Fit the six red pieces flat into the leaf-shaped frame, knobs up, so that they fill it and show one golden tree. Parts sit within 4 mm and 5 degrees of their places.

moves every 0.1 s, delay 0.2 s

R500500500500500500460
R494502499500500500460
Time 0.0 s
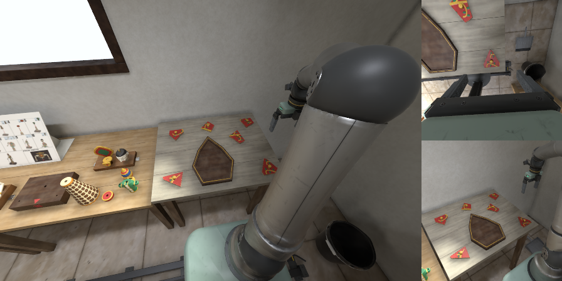C549 R583615368500600500599500517110e548524291

R484506497500500500460
R472510494500500500468
R461514492
R454516491
R453517491
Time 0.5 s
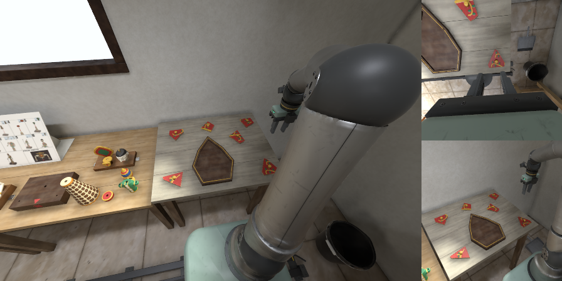C549 R571619366500600500599500517038e544523288

R453518491
R452518491
R452517491
R452517491
R452517491
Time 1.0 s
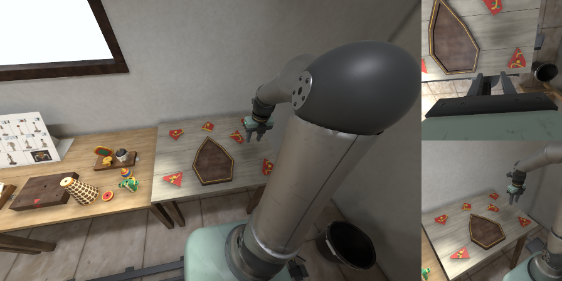C549 R545629361500600500599500517038e538522285

R452517490
R452518490
R453518491
R452518491
R452517491
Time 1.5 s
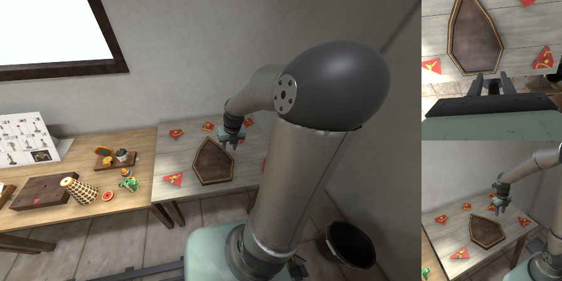C549 R516640355500600500599500517038e533522287

R453517490
R452518490
R452518491
R452517491
R452517491
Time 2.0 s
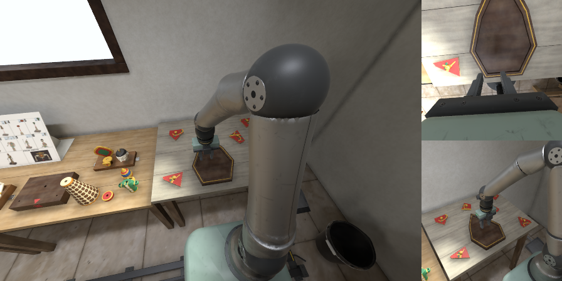C549 R491649350500600500599500517038e524526296

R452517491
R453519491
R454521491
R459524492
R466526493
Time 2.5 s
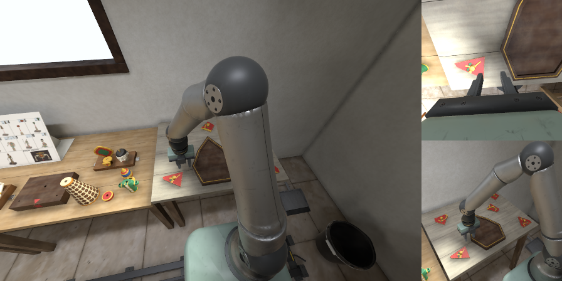C549 R465660344500600500599500517038e509533304

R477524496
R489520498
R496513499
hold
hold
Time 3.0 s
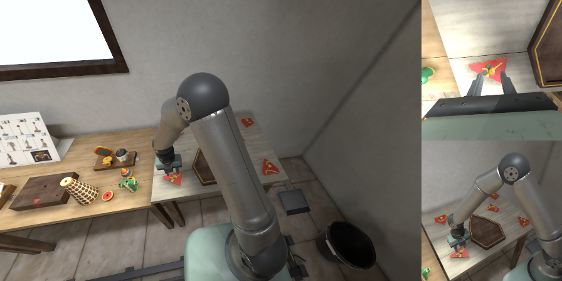C549 R454671342500600500599500517038e498541310

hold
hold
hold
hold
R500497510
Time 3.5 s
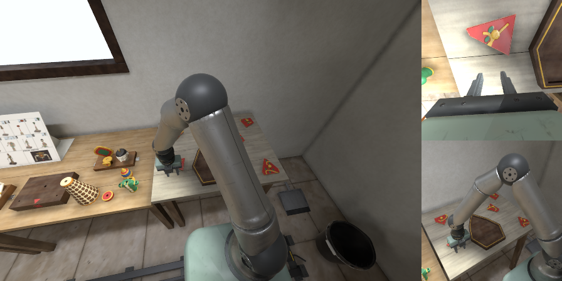C549 R454671342500600500599500517038e498541310

R501494521
R502494532
R501496539
R501502539
R501505533
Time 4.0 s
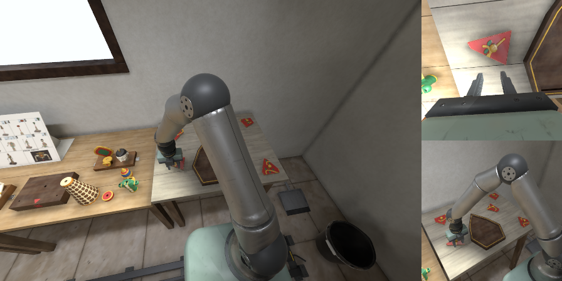C549 R454669355500600500599500517038e500543315

R501506524e503512516
R501505516
R501503508
hold
hold
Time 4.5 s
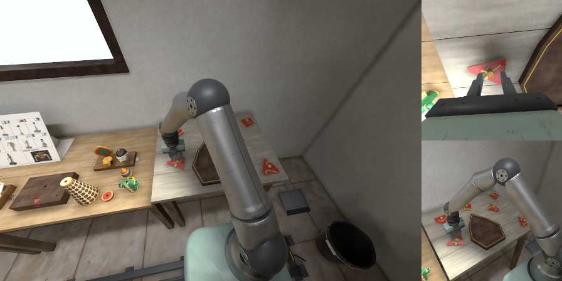C549 R455672367500600500599500517038e501549322

R499508496
R498516492
R498517494
R500512498
R500506500
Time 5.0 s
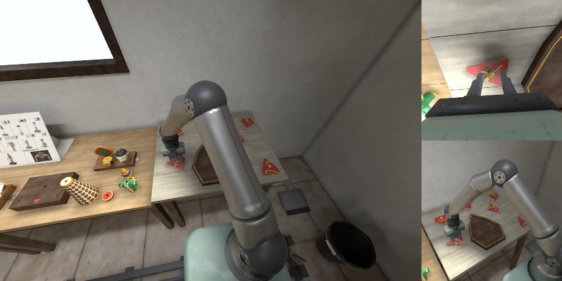C549 R454677365500600500599500517038e499551323

hold
hold
R500500500500500500462
hold
hold
hold
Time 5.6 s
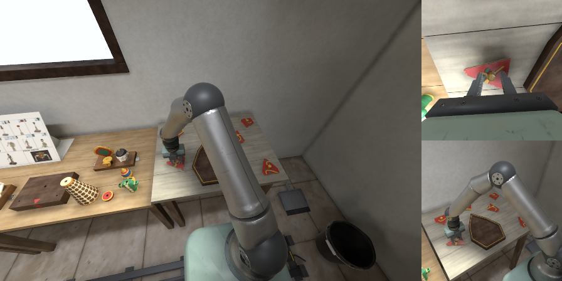C549 R454679365500600500599500517017e498552324

R500498500
R500488500
R500477500
R500473500
R500476500
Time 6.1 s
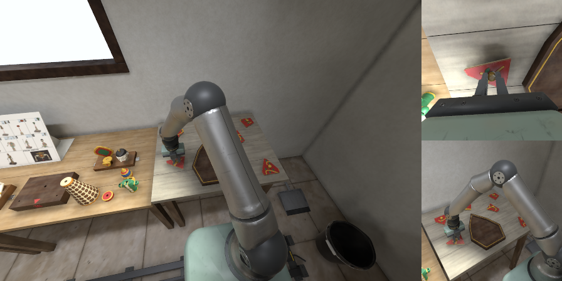C549 R454672365500600500599500517016e500549322

R500485500
hold
hold
hold
R511496506500494500500
R523491513500487500500
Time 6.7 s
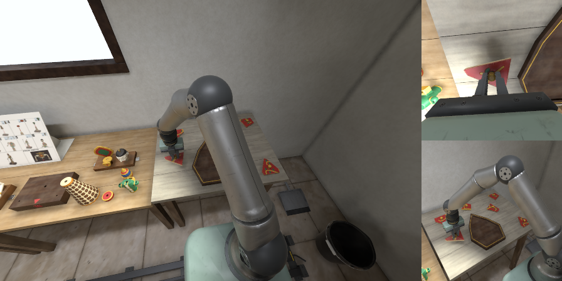C549 R454667365500600500599500517016e502546319

R534489519500480500500
R541490524500475500500
R545493526500474500500
R546497526500474500500
R545499525500474499500
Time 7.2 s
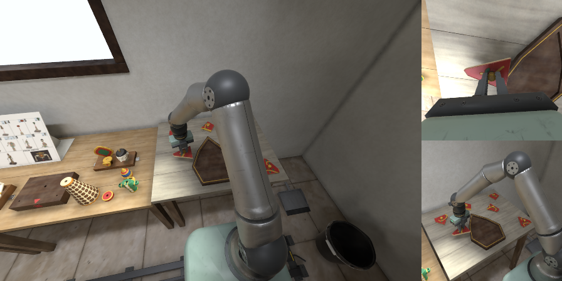C549 R471662375500600500587500549016e516543323

R543500525500475499500
R538503522500481500500
R533507518500489500500
R523515513500495500500
R514521508
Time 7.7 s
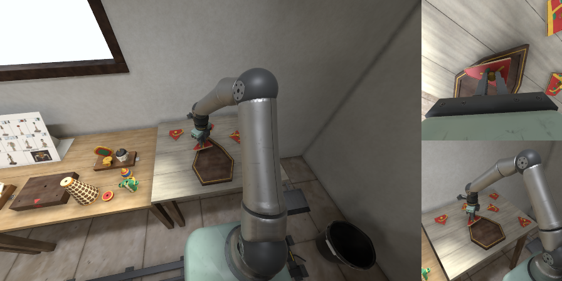C549 R494662388500600500559500581016e531547329

R507522504
R501518501
R499514500
R500509500
R501504500
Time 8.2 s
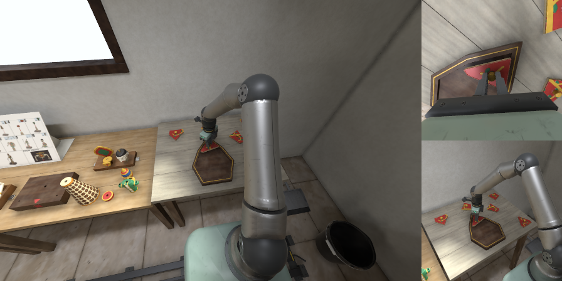C549 R499673391500600500557500582016e532552334

hold
hold
R499501503500499500500
R498502507
R498501506500499500500
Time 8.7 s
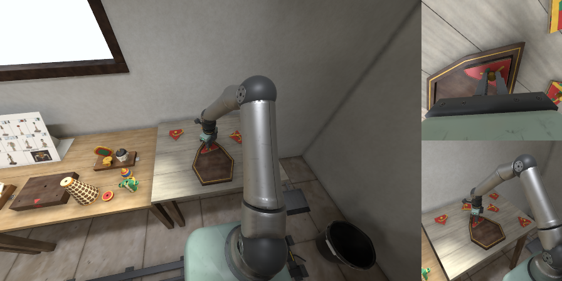C549 R499674391500600500557500582016e532553335

R499500503
R499500501
R499501501501499500522
hold
hold
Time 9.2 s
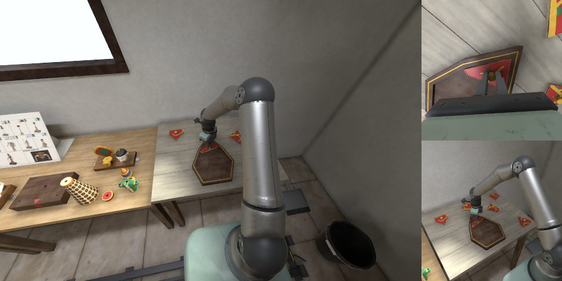C549 R499675393500600500556500583016e531554336

R500500500
R500498500
R500489500500501500500
R500479502500502500500
R500476511500502500500
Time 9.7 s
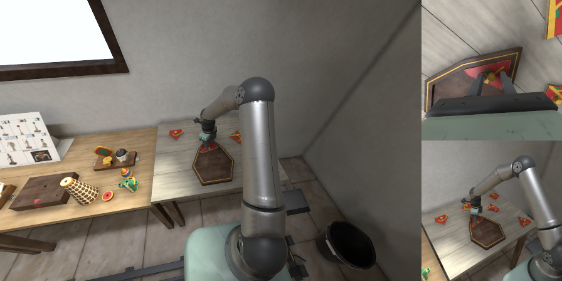C549 R499673393500600500556500583038e531553335

R500478523500502501500
R499486535500502502500e505514512
R499493545501502502500e503525519
R499498550502502501500e498531522
R498499550502503501500
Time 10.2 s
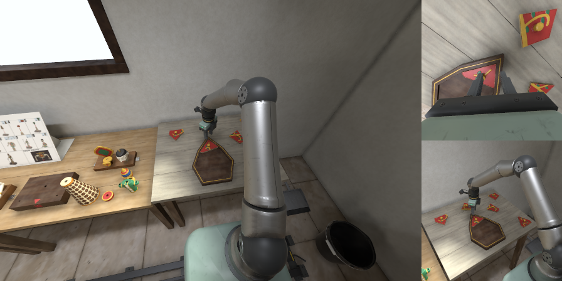C549 R498663411498600501559500580038e533557338

R498501551502503502500
R498505550502503502500
R498511543
R498516535501502501500
R499518522
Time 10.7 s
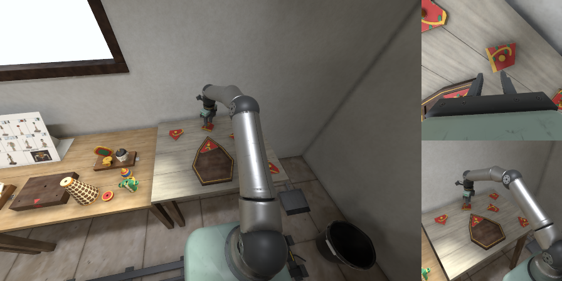C549 R497665435496600503563500578038e528581351

R499516510
R499508503
R499503501501500500500
hold
hold
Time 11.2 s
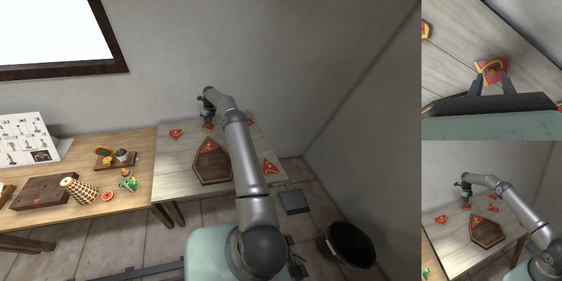C549 R497671441495600504564500577038e525593354

R501508500
R502516500
R501517500
R500512500
R499506500
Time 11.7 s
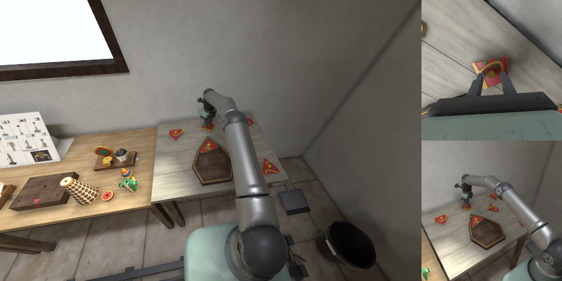C549 R497677441495600504564500577038e525596354

hold
hold
R500500500500500500462
hold
hold
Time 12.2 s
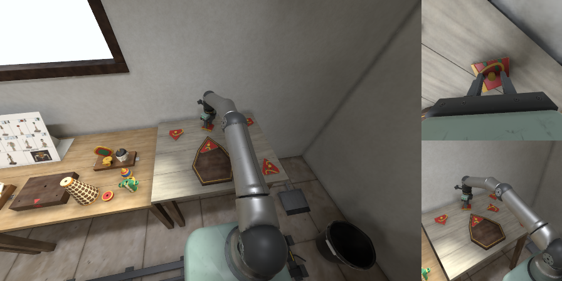C549 R497678441495600505564500577021e525597355

hold
R500498500
R500488500
R500477500
R500472500
R500476500
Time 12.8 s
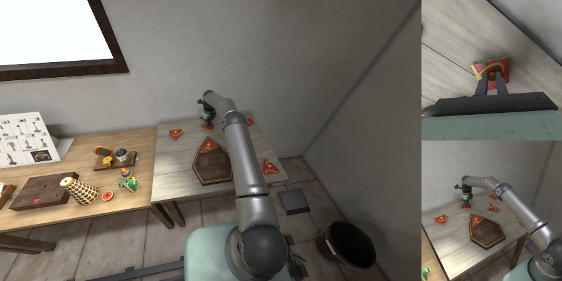C549 R497675441495600505564500577017e525594354

R500485500
hold
hold
hold
R502496489500502500500
